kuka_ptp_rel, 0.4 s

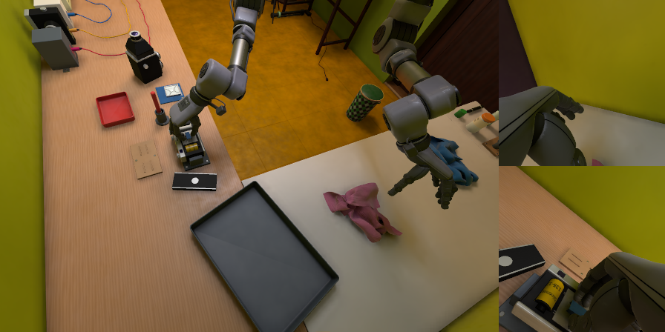R joints -4 3 82 -33 -61 72, 415 -377 77, 1 0 -100, 52 -85 0, 18, tips 15 30 124, 22 63 125, 5 63 126, -12 42 56, -28 39 51. L joints 12 -3 92 133 71 -90, 583 275 210, 49 10 -87, -16 -97 -20, 96, tips 15 12 123, 26 -105 124, 5 -106 125, -16 -106 122, -40 -102 103. Torso joints 656. Base. Camera 845 -187 694, -49 4 -87, -12 99 11

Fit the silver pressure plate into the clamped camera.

R: PTP_REL {A1 -0.09, A2 0.26, A3 1.69, A4 1.39, A5 -1.03, A6 -2.21}
R: GRIP(29.1)
R: SET_thumb({thumb_x 0.4, thumb_y -7.2, thumb_z 0.4})
R: SET_index({index_x 0.3, index_y 5.1, index_z 0.0})
R: SET_middle({middle_x 0.0, middle_y 4.9, middle_z 0.0})
R: SET_ring({ring_x 0.1, ring_y -0.7, ring_z 4.0})
R: SET_little({little_x 0.1, little_y -1.4, little_z 4.0})
